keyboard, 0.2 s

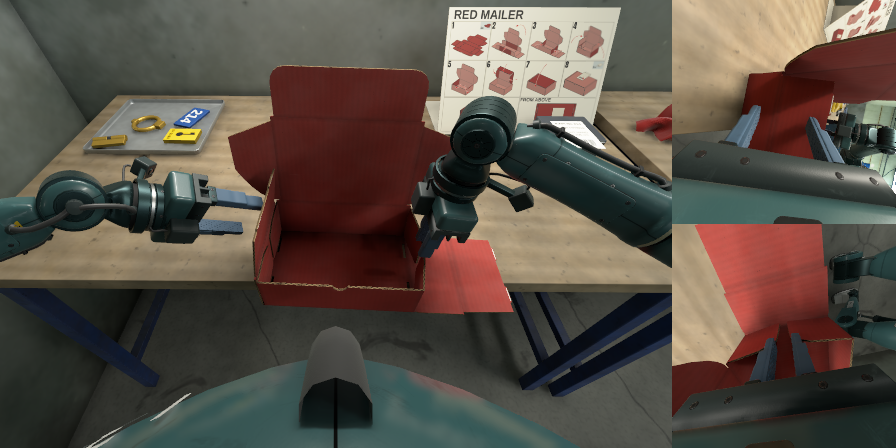R 145 403 323, -11 99 2, -5 1 -100, 22. L -145 363 345, 74 54 39, 60 -80 -3, 64. Base. Head 0 48. Camera 1265, 0 74 67, 100 0 0

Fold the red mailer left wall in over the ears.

R> z2 L> d22 f5 s1 j7
